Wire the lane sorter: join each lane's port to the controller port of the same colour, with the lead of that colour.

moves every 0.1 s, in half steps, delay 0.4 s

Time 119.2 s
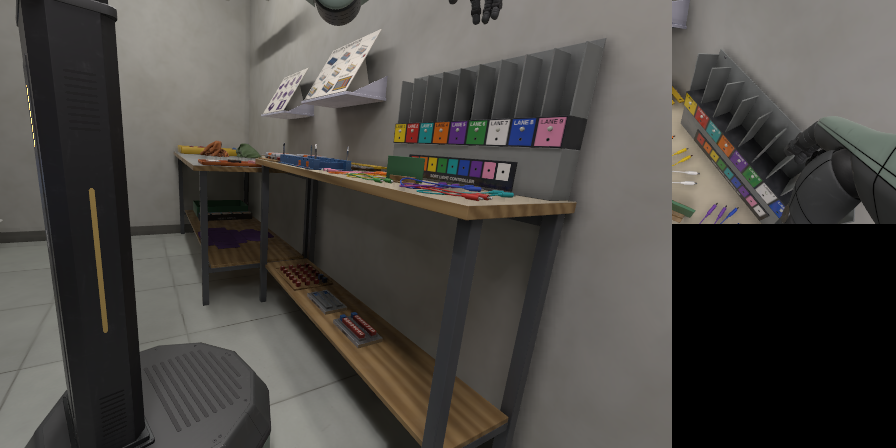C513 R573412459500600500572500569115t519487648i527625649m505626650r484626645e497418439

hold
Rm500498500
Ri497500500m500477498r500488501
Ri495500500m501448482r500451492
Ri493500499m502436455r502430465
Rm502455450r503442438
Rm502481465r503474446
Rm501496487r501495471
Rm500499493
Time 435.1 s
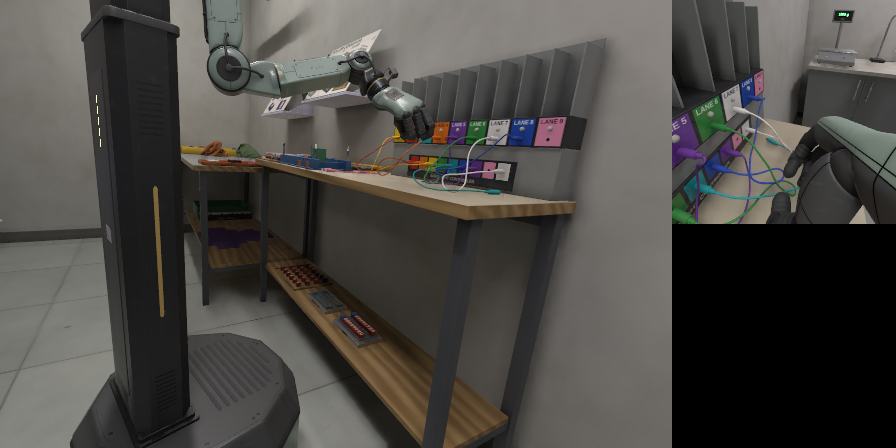C513 R561488473546585525548501412010t522535629i523577630m508552590r487548580e436456464

R558498415
R562504420
R568514425497504499500
R573528436
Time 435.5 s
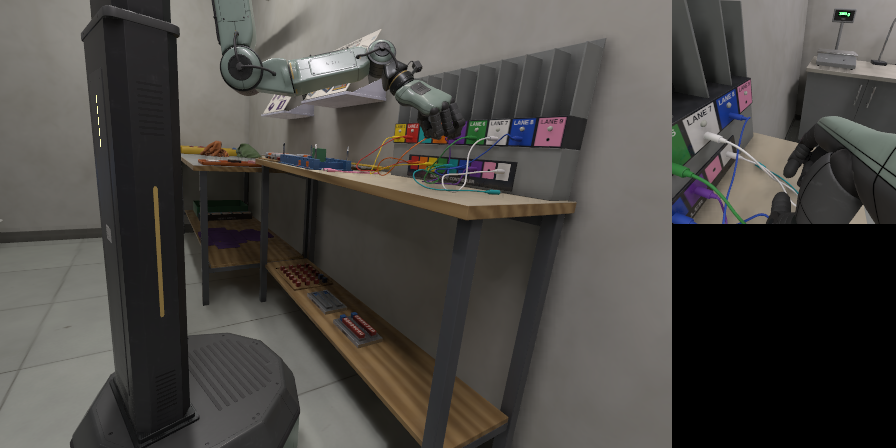C513 R573487454545586525547501412010t522535629i523577630m508552590r487548580e447454463

R575540450
R566554465498502501500
R551566480
R531576496
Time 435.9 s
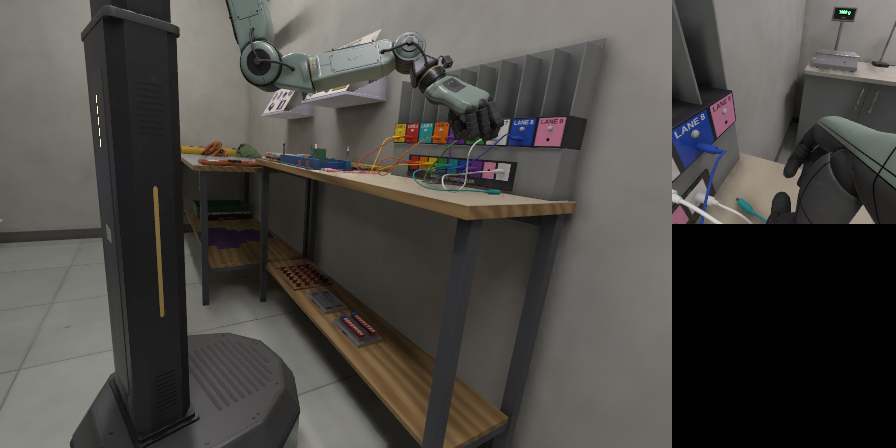C513 R588489437545586523545500411010t522535629i523577630m508552590r487548580e462450458

R515576512499502498500
R503560527
R495538539
R488520547
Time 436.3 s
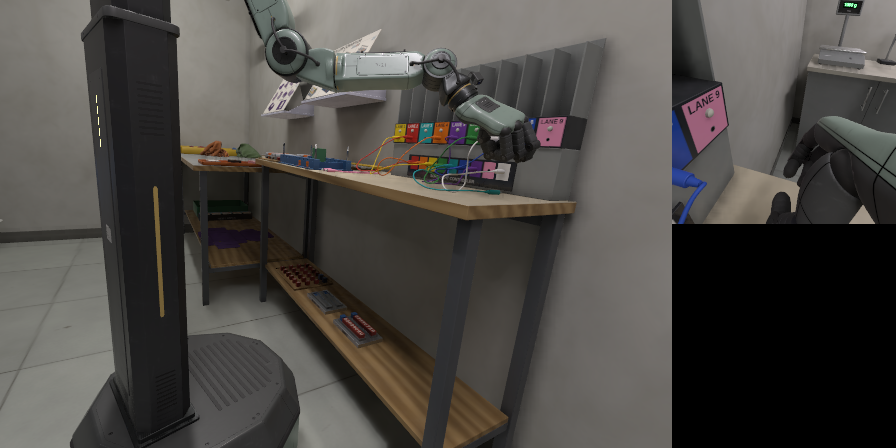C513 R600500430544587523545501411010t522535629i523577630m508552590r487548580e473446456

R486510548
R491504530
hold
hold
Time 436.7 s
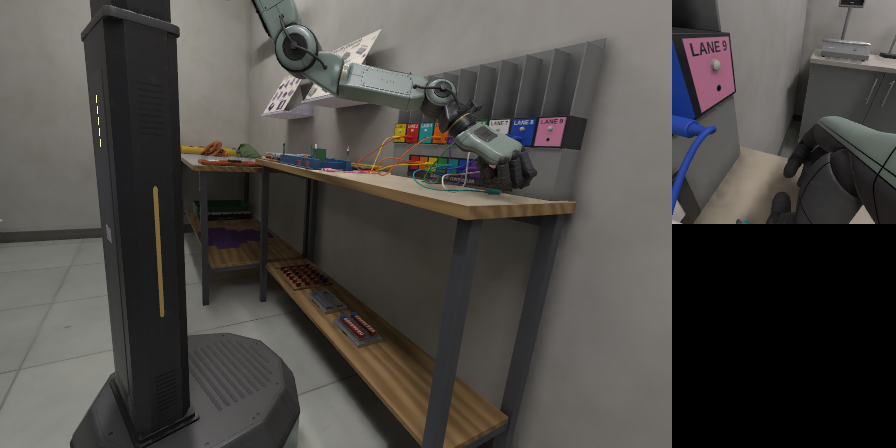C513 R602514436545587522544500410010t522535629i523577630m508552590r487548580e476445458

R500500500
R499500503
R497502514500504500500
R495504525500508500500
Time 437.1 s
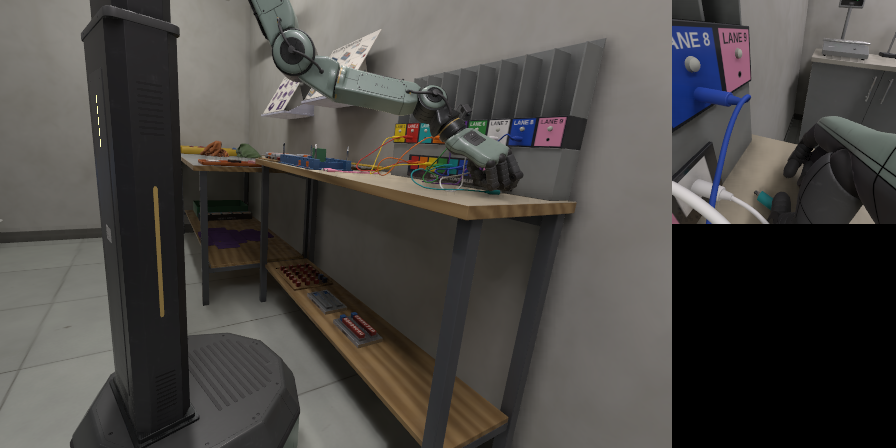C513 R600515441545587522544500410010t522535629i523577630m508552590r487548580e475445460

R497510524500506500500
R498514516500504500500
R501518509
R499520503
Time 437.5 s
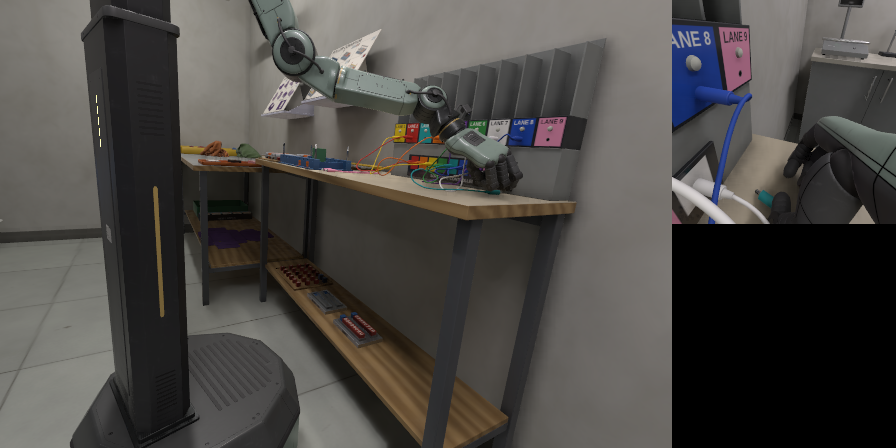C513 R600515443545587521542500409010t522535629i523577630m508552590r487548580e475445461

R500512500
hold
Rt499499500i500499500
Rt500503498i501495498m500500497r500500498
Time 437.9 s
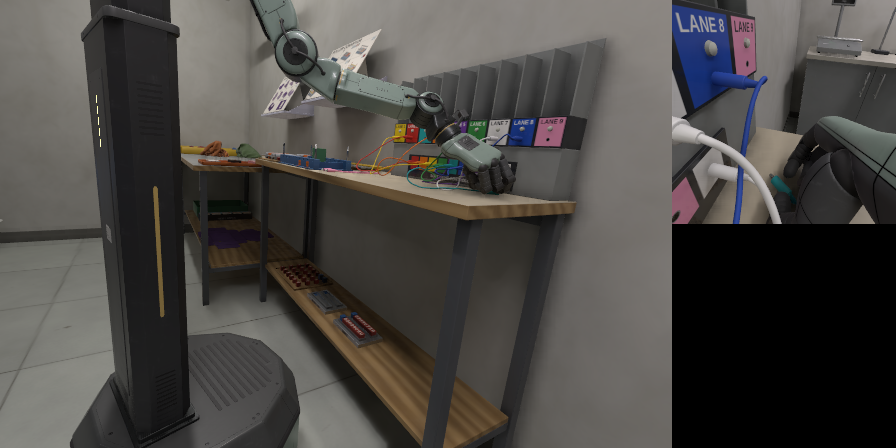C513 R600519446546587520540500408010t523536629i523577630m508552590r487548580e476445462

Rt500508497i501491496m500499496r500500496
Rt500509497i501491496
R500500500t500505499i501496499m500500496r500500496
R500498500t500503500i500498500m500500496r500500497
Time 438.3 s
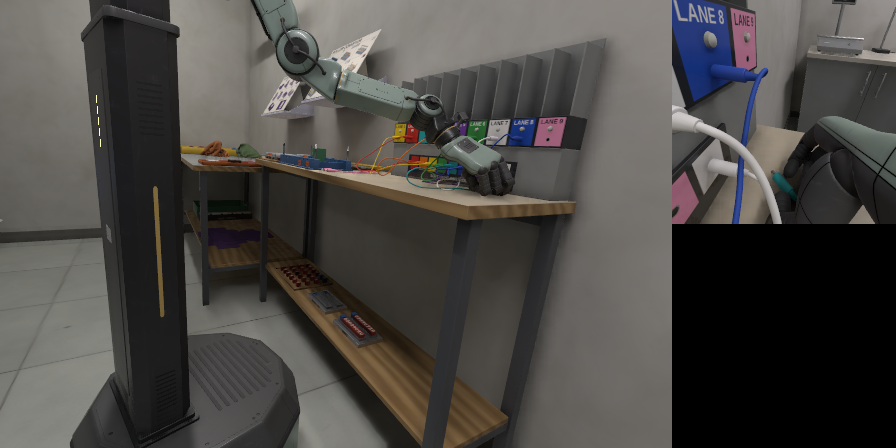C513 R600519446546586520540500408010t523536628i524577630m508552590r487548580e476444462

Rt500501501i500498501m500500496r500500497
Rt500500501i500499501m500500496r500501497
Ri500499501m500500496r500501497
Rt500502500i500498500m500501497r500501497
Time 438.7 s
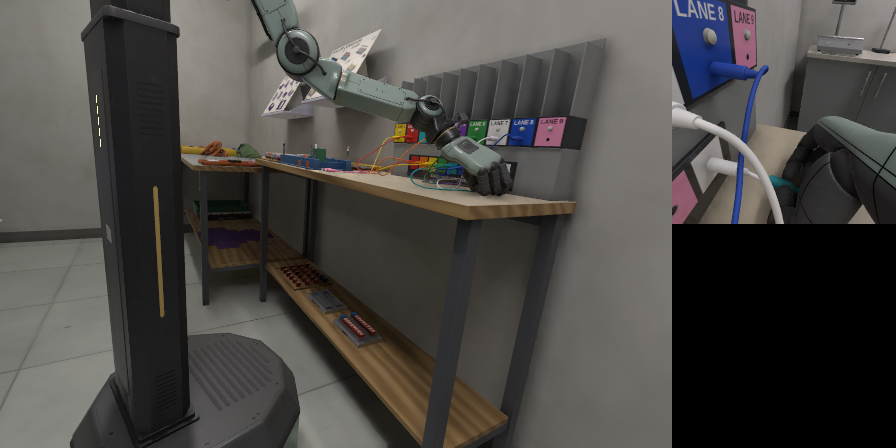C513 R600519446546587520540500408000t523543626i525569627m508552584r487548575e476444462

Rt500502500i500498500r500501498
Rt500503500i500497500m500502498r500501498
Rt500503499i501496499r500501498
Rt500505499m500501498r500501498
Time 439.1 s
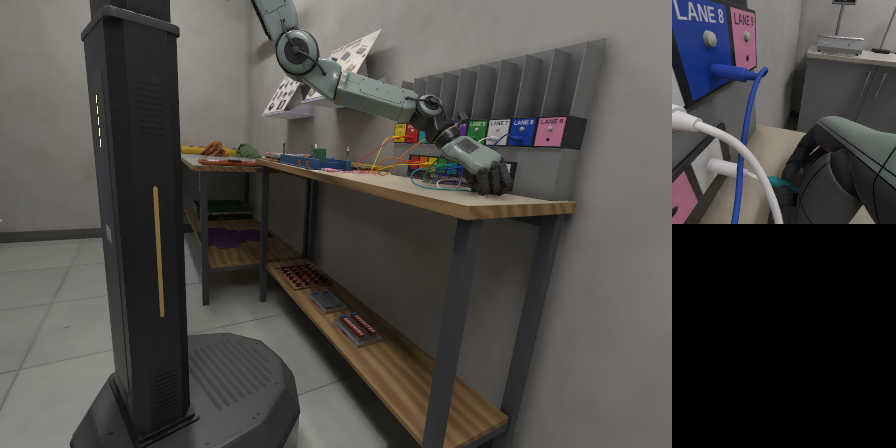C513 R600519446546587520540500408000t523543627i525569629m508552579r486549571e476445462

R500500500i501495498r500501499
R501488494t501506498i501494497
R504478485t501506498i501494498
R507478464t500504499i500496499
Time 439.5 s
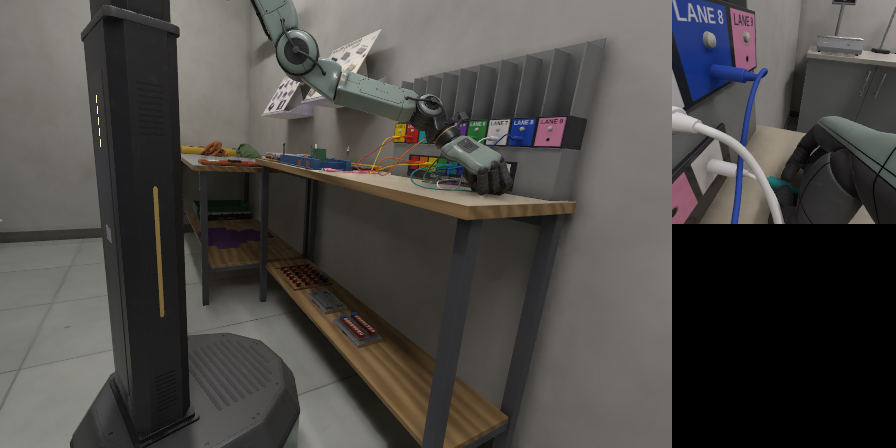C513 R600519446546587520540500408000t523543627i525568630m508554577r486551568e476445462

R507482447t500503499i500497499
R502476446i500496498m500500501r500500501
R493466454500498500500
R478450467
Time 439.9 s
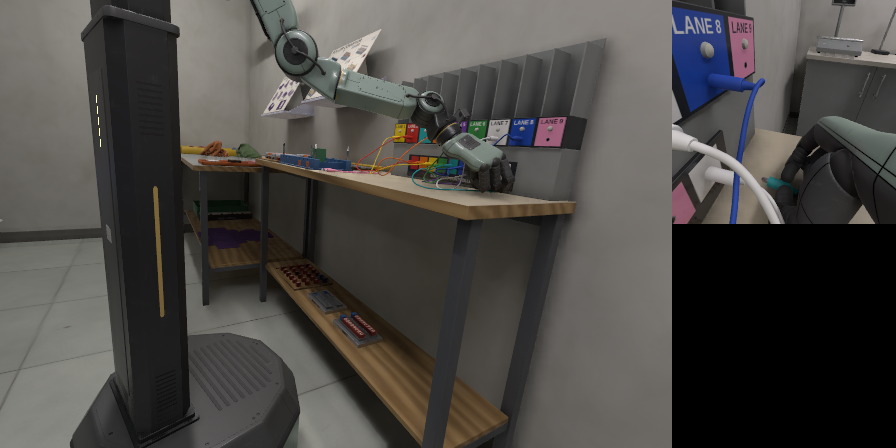C513 R600516443546587520540500408000t523543628i525568630m508554576r486551567e476445460

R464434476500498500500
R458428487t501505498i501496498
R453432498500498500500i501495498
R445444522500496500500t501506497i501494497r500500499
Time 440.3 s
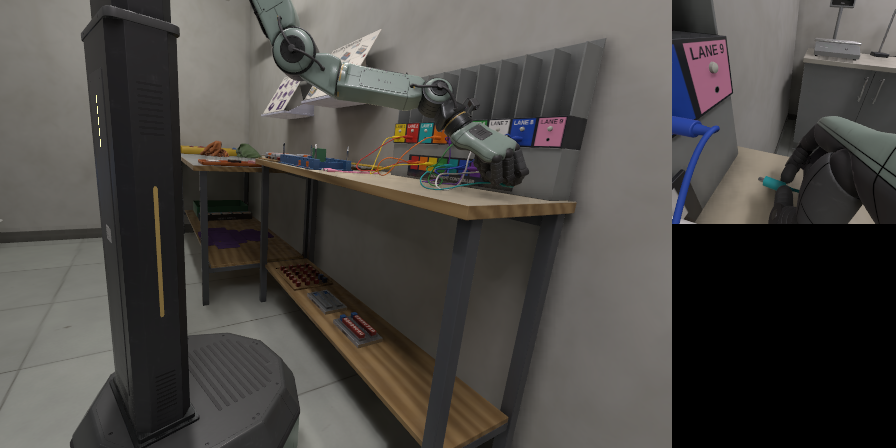C513 R600509432546587520540500409000t522543628i524568631m508554577r486551568e472446457

R438458547t500507497i501493497m500500499
R433466565502498499500t501508496i502493496
R431470573502496499500i502492496
R437476581
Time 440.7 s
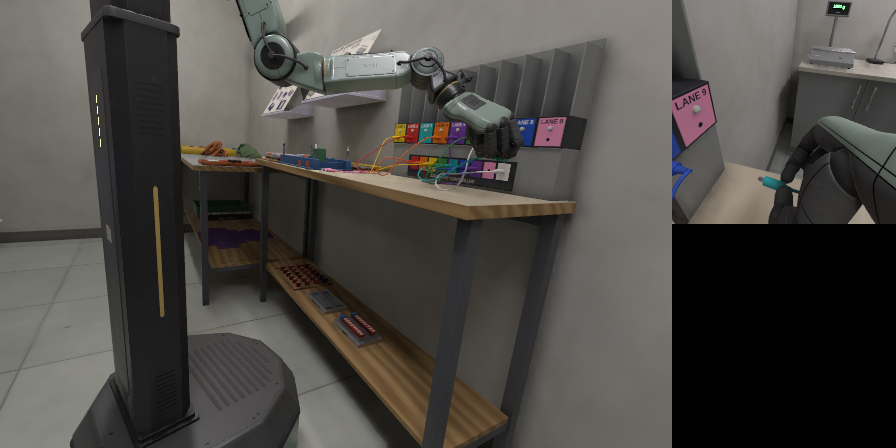C513 R589494430546586521542500409000t522543629i525568631m508554577r486551568e460451458

R444482586500498500500
R452488590500496500500
R457492597
R459494597503496501500
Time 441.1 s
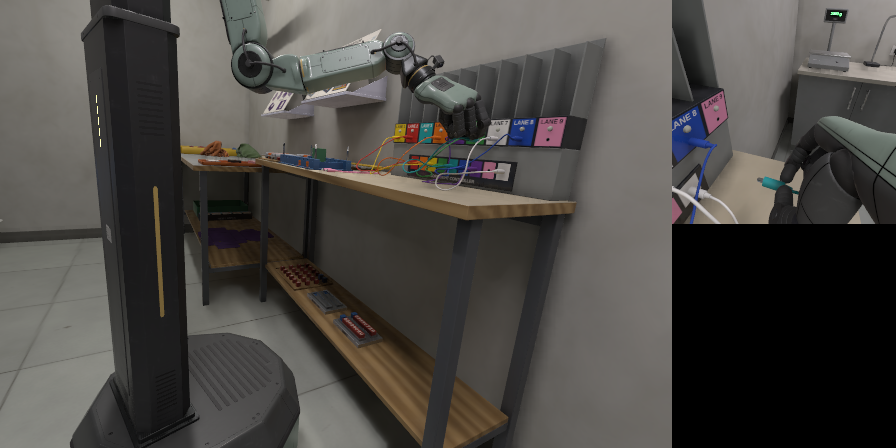C513 R575486445546586522544500410000t522543629i525568631m508554576r486551567e445455462

R458494596
R457492597501496502500
R458494598
R461494599502496499500
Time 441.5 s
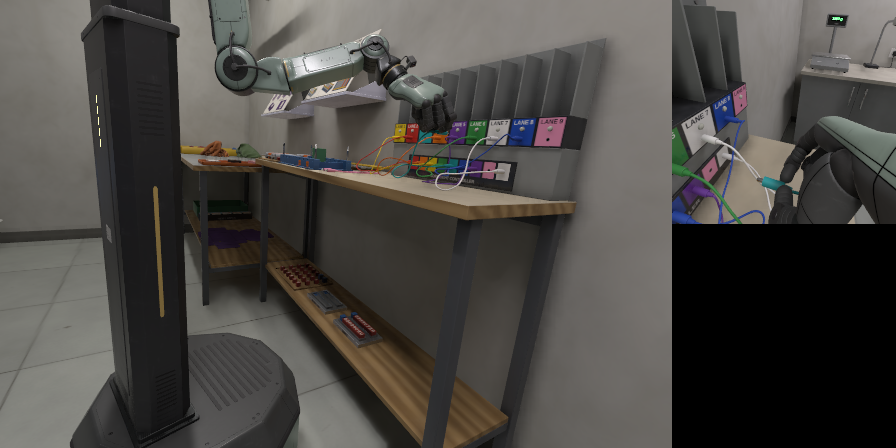C513 R564483465546586523545499411000t522543629i525568631m508554576r486551567e437456464

R465496598
R478502599
R494508603501498502500
R517514590
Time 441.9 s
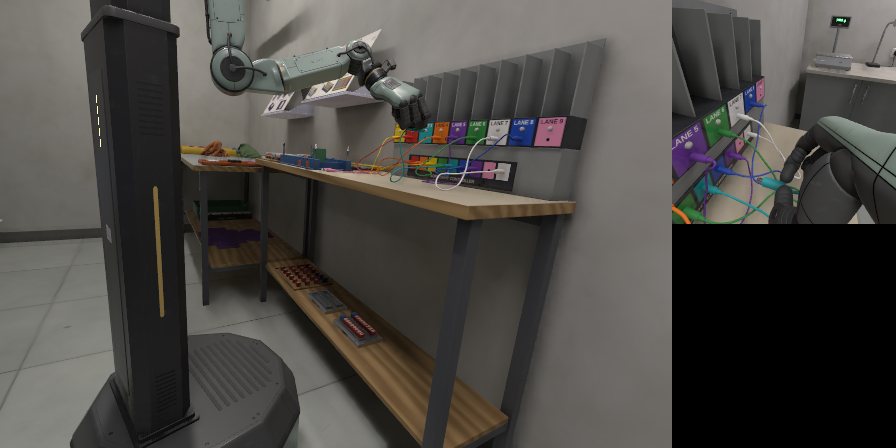C513 R554482486545586524547500412000t522543629i525568631m508554576r486551567e434456465

R537516569
R544516547
R540512531
R524506515
